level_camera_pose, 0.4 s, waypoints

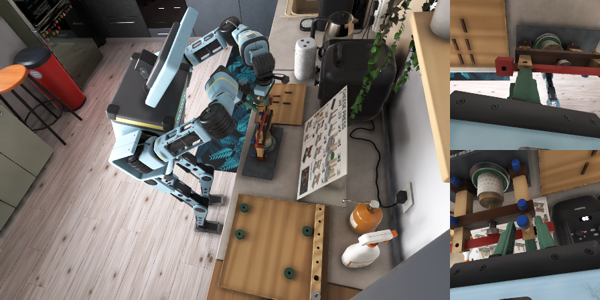R -18 932 887, 64 75 -19, 28 0 96, 34. L 27 905 874, 0 100 -1, -44 0 -90, 0. Base. Camera 2028, -14 81 57, 99 17 0
R495733472564575481528500596034 L507726468500600499456500410000 B500500500

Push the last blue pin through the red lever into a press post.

R491733474566573481528500596034 L507729468500600499455499411000
